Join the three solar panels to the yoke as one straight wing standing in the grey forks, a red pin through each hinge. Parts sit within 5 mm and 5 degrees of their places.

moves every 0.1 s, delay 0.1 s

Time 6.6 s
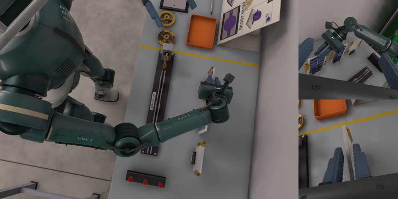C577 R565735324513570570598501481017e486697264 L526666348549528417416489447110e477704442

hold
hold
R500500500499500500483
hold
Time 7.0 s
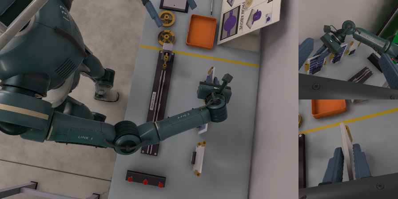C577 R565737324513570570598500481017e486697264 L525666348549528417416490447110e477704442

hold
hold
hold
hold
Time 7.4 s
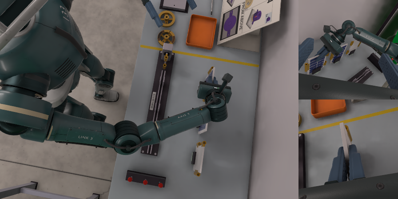C577 R565737324513571569598500481006e486697264 L526666348549528417416489447110e477704442

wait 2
R500485500
R500471500e502494496
R499462500
R495462500
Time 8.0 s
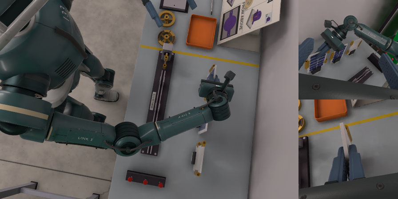C577 R565730324513571569598500481006e487696263 L526666348549528417416489447110e477704442

R480467500501500500500
R462477501
R450489502
R445497502
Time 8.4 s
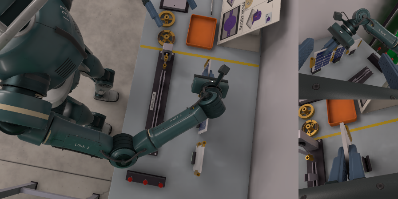C577 R554717325514571570598500481006e484697254 L526666348549528417416489447110e477704442

R443502503
R445503503500499500500e474521477
R450502502e476518482
R458502502
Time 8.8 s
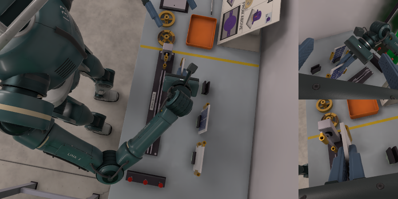C577 R528718326514571570598500481006e470708240 L525666348549528417416489447110e477704442

R468501502
R477501502
R487501501
hold
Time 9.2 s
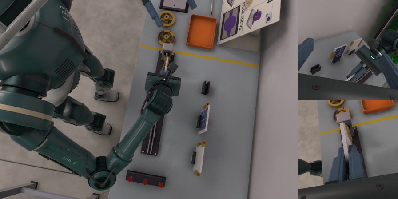C577 R518718327513570570598500481006e466710237 L525666348549528417416489447110e477704442

hold
hold
R500505499501500500500
R500510498
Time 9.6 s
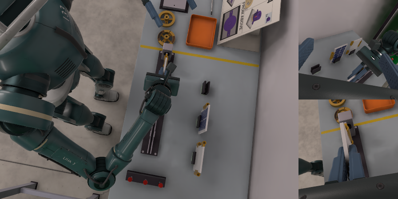C577 R518718327513570570598500482006e466711237 L526666348549528417416489447110e477704442

R499513499
R500514500
R500520500
R500525499
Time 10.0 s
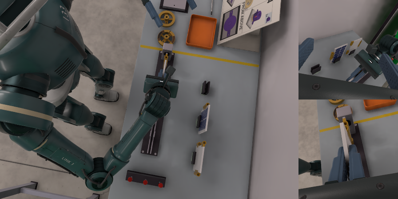C577 R517726327513570570598501482006e462714236 L525666348549528417416490447110e477704442

R500525500500500500500
R500522500
R500517500
R500512499
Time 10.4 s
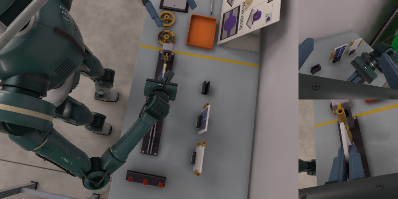C577 R517735327513570571598501482006e459717237 L526666348549528417416489447110e477704442

R500507499
hold
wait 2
R500501500
R501500502
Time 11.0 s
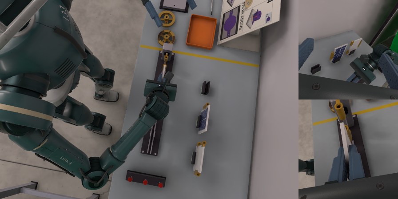C577 R517736327513570571598501482006e458717237 L525666348549528417416490447110e477704442

R501500505
R502500509500500500500
R502500511
R502499511
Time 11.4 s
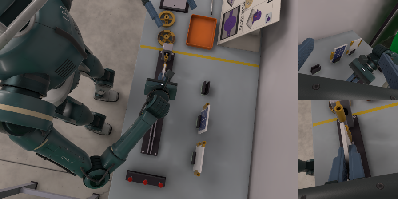C577 R518736328512570570598501482006e460717238 L525666348549528417416490447110e477704442

R502499510
R502500509
R501500506
hold
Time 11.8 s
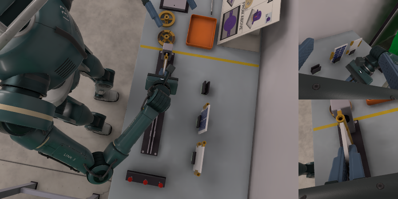C577 R518736333512571570598501482006e462717241 L525666348549528417416490447110e477704442

hold
hold
R500500501501500500527
R500500500
hold
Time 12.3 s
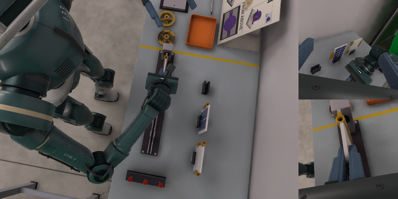C577 R519736333512570570598501482012e462717241 L525666348549528417416490447110e477704442

R499497498500500500518
R499485494
R498473488
R494468476500503500500
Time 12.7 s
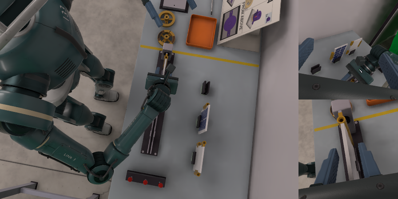C577 R518734332512570570598501482034e462717241 L526666348549528417416489447110e477704442

R490470464500506500500
R486480455499509500500
R484490450499511500503e465494464
R483495448500512500500
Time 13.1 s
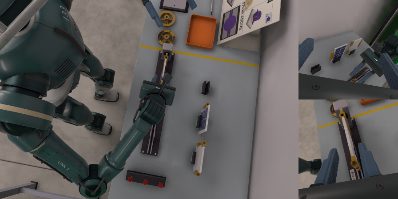C577 R513722315520571568596501471034e453711225 L525666348549528417416489447110e477704442

R483497448500512500500
R483497448499512501500
R483497448499511501500
R483498448499511500500
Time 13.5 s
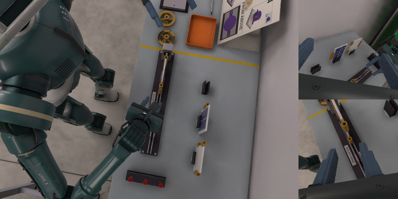C577 R507720295530571563590501456037e437706213 L525666348549528417416489447110e477704442

R483500448500512500500
R484501452500511501500
R486501456499510501500
R487502460499508500503
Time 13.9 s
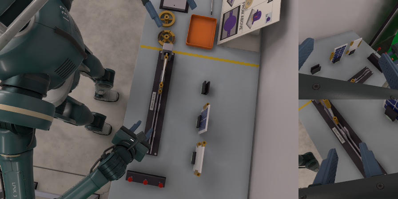C577 R499720271541572556580501440037e410680200 L525666348549528417416490447110e477704442

R487502464499507500500e482408497
R488503463499508500500e489420506
R488502457499510500500e484443511
R485504450499511500503
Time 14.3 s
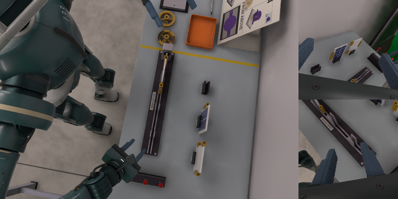C577 R494721257546572551573501432040e405653200 L526666348549528417416489447110e477704442

R484504450500511500500
R485503456500510501500
R488503466500508501500
R491503474499506501500
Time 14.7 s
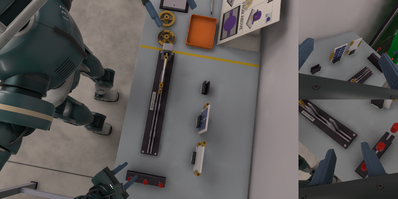C577 R487722237554573543561501421043e395641205 L525666348549528417416490447110e477704442

R495502484
R498501493500501500500
hold
hold
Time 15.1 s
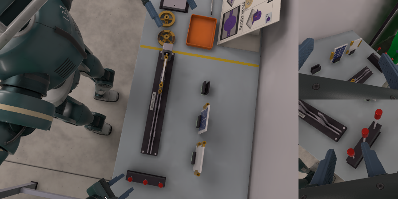C577 R485723229556573539557501418043e392641206 L526666348549528417416489447110e477704442

R500502502500500500495
R503510503
R506520504501500500489
R507524505
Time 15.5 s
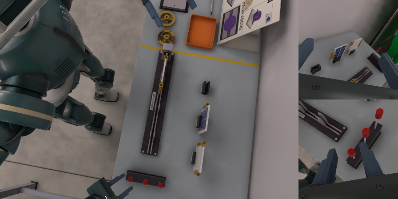C577 R485725230556573539557501418038e393642205 L525666348549528417416490447110e477704442

R506523505501500501495
R505519503
R504515502
R502509501
